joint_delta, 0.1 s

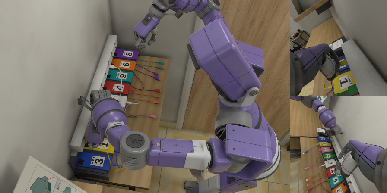R joints 124 71 -67 114 109 -85 5, 395 -224 1264, 0 0 -100, 70 71 -1, 4, tips 18 33 107, 18 61 108, 6 44 74, -10 40 66. L joints 113 14 -107 72 78 -104 154, 558 123 1009, 12 -3 -99, 10 -99 4, 0, tips 14 -38 107, 19 -52 109, 6 -45 63, -10 -43 56. Torso joints 486. Base. Camera 257 595 2078, 10 -57 -82, -98 -17 0

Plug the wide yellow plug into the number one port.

R498498498495498501497499t500500500i500500500m500499500r500500500 L497485500459493509476500t505485490i503514489m500500500r500500500
